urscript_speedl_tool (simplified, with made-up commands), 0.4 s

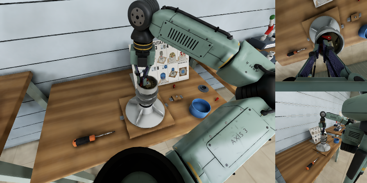R 18 344 372, 0 100 0, 100 0 -4, 10. Base. Head 2 49. Camera 608, 0 75 66, 100 0 0

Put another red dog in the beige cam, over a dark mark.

speedl(in_tool([0.000, 0.000, 0.000, 0.00, 0.00, 0.00]), a=5)
rq_move(202)
set_base([0.000, 0.000, 0.000])
set_head([0.00, 0.00])
